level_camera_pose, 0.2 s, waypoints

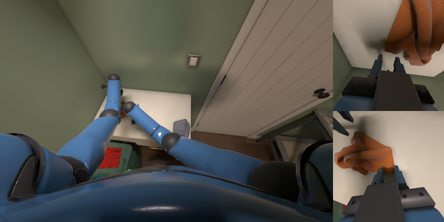R -250 727 460, -17 87 47, 94 0 34, 32. L -404 730 576, -26 97 4, -15 0 -99, 34. Base. Head 1 58. Camera 1649, 0 85 53, 100 0 0
R438682365483587547594500534032 L399682394474597504485500401034 B500500500 E500500

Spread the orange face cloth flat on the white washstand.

R438684365 L399685394473596504486501401034
